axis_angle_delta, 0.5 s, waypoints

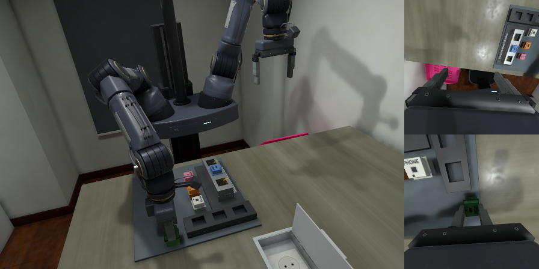R 649 -203 52, -1 0 -100, 100 -8 -1, 31. L 421 236 340, 0 0 -100, 0 -100 0, 110. Base. Camera 1164 -209 586, -86 21 -46, 29 95 -11

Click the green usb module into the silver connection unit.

right position: -3.4 2.7 7.8; rotation: 0.01 -0.03 -1.00 14.3; gripper: 0.0
left position: 0.0 0.0 0.0; rotation: -0.05 -1.00 0.02 0.1
base: 0.0 0.0 0.0
